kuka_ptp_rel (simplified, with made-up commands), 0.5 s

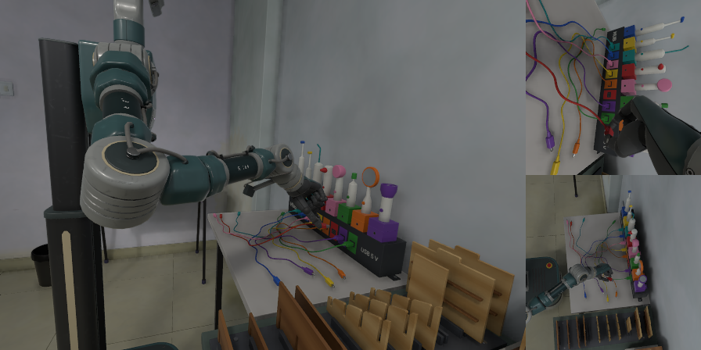R joints 5 56 -19 116 35 -47 -27, 527 -275 126, 49 -37 -79, 60 80 0, 4, tips 15 33 124, 16 59 126, 7 45 64, -10 43 56, -22 41 51. Torso joints 771. Base. Camera 153 -820 355, 35 92 -17, 94 -34 6

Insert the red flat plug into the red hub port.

PTP_REL {A1 14.73, A2 -2.59, A3 -14.93, A4 -9.67, A5 21.36, A6 5.79, A7 -26.83}
GRIP(0.0)
